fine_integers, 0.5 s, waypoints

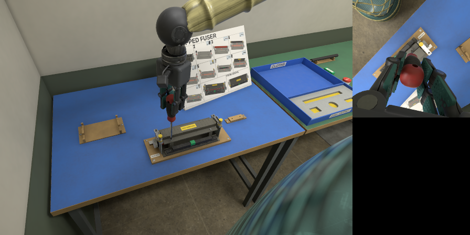R 571 -220 240, 0 0 -100, 98 21 0, 31. Base. Camera 174 101 671, 55 -47 -69, -63 -78 3
57053,-21988,23997,19725,24429,78,3102,0,0,0

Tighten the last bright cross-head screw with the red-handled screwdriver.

57125,-22175,24223,12778,28693,70,2172,-1,9,1
